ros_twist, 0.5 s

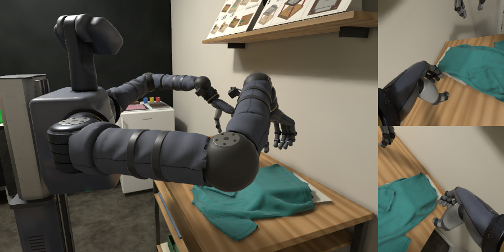R 600 -112 1043, 3 0 -100, 90 44 3, 40, tips 15 19 124, 21 75 125, 4 74 126, -12 75 121, -27 76 109. L 560 187 1015, 3 -7 -100, -84 54 -6, 40, tips 15 -19 124, 21 -74 126, 4 -74 126, -13 -74 122, -27 -77 109. Base. Camera 204 -758 1300, 19 95 -26, 98 -20 -1

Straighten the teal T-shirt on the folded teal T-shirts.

right_twist: {linear: {x: 0.000, y: 0.000, z: 0.000}, angular: {x: 0.00, y: 0.00, z: 0.00}}
right_gripper: {position: 0.041}
right_thumb: {thumb_x: 0.000, thumb_y: 0.000, thumb_z: 0.000}
right_index: {index_x: 0.000, index_y: 0.000, index_z: 0.000}
right_middle: {middle_x: 0.000, middle_y: 0.000, middle_z: 0.000}
right_ring: {ring_x: 0.000, ring_y: 0.000, ring_z: 0.000}
right_little: {little_x: 0.000, little_y: 0.000, little_z: 0.000}
left_twist: {linear: {x: 0.099, y: 0.020, z: -0.033}, angular: {x: -0.20, y: -0.09, z: -0.40}}
left_gripper: {position: 0.040}
left_thumb: {thumb_x: 0.000, thumb_y: 0.000, thumb_z: 0.000}
left_index: {index_x: 0.000, index_y: 0.000, index_z: 0.000}
left_middle: {middle_x: 0.000, middle_y: 0.000, middle_z: 0.000}
left_ring: {ring_x: 0.000, ring_y: 0.000, ring_z: 0.000}
left_little: {little_x: 0.000, little_y: 0.000, little_z: 0.000}
cmd_vel: {linear: {x: 0.000, y: 0.000}, angular: {z: 0.000}}
